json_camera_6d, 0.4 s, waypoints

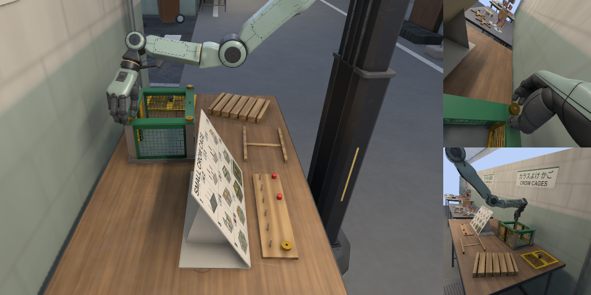R -336 -111 1137, -4 86 52, -35 47 -81, 36, tips 19 29 148, 31 84 150, 8 83 150, -13 48 80. Base. Camera 737, 3 -84 -55
{"arm": {"position": [-0.336, -0.111, 1.137], "rotation": [0.937, 0.214, -0.277, -0.347, 0.472, -0.810], "gripper": 0.036, "thumb": [0.019, 0.029, 0.148], "index": [0.031, 0.084, 0.150], "middle": [0.008, 0.083, 0.150], "ring": [-0.013, 0.048, 0.080]}, "base": [0.000, 0.000, 0.000]}

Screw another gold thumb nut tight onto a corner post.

{"arm": {"position": [-0.337, -0.110, 1.137], "rotation": [0.937, 0.209, -0.278, -0.347, 0.508, -0.788], "gripper": 0.035, "thumb": [0.019, 0.029, 0.148], "index": [0.031, 0.083, 0.150], "middle": [0.008, 0.083, 0.150], "ring": [-0.013, 0.048, 0.080]}, "base": [0.000, 0.000, -0.001]}
